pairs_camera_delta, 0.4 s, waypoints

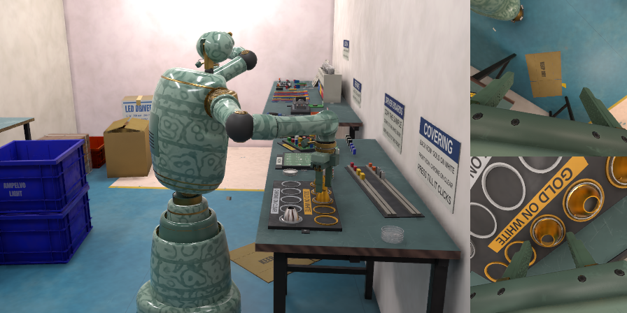R 293 98 1527, 1 97 26, 59 -21 78, 57. L -116 -362 2462, 2 97 26, -33 -24 91, 110. Base. Camera 564, -2 -97 -26

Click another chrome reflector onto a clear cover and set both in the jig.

R: position x=+19 y=-47 z=+57 rotation rx=+0.0 ry=-2.2 rz=-0.6 | L: position x=+0 y=+0 z=+0 | base forward=+0 left=+0 turn_left=+0.0
